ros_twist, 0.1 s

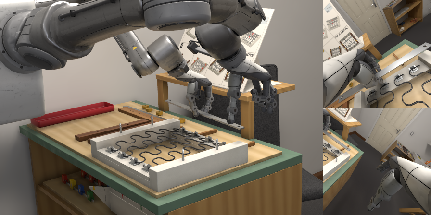R 505 -396 236, 0 0 -100, 100 -1 0, 104, tips 9 -10 133, 26 112 135, 7 113 135, -11 43 72. L 662 -22 133, 1 -2 -100, -100 0 -1, 15, tips 16 -36 134, 25 -67 136, 7 -66 136, -11 -45 61. Base. Camera -353 -1279 592, 55 79 -26, 81 -58 -5

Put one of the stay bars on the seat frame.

right_twist: {linear: {x: 0.000, y: 0.000, z: 0.000}, angular: {x: 0.00, y: 0.00, z: 0.00}}
right_gripper: {position: 0.104}
right_thumb: {thumb_x: 0.000, thumb_y: 0.000, thumb_z: 0.000}
right_index: {index_x: 0.000, index_y: 0.000, index_z: 0.000}
right_middle: {middle_x: 0.000, middle_y: 0.000, middle_z: 0.000}
right_ring: {ring_x: 0.000, ring_y: 0.000, ring_z: 0.000}
left_twist: {linear: {x: -0.226, y: -0.005, z: 0.013}, angular: {x: -0.06, y: 0.01, z: 0.00}}
left_gripper: {position: 0.001}
left_thumb: {thumb_x: 0.000, thumb_y: 0.000, thumb_z: 0.000}
left_index: {index_x: 0.000, index_y: 0.000, index_z: 0.000}
left_middle: {middle_x: 0.000, middle_y: 0.000, middle_z: 0.000}
left_ring: {ring_x: 0.000, ring_y: -0.010, ring_z: -0.008}
cmd_vel: {linear: {x: 0.000, y: 0.000}, angular: {z: 0.00}}
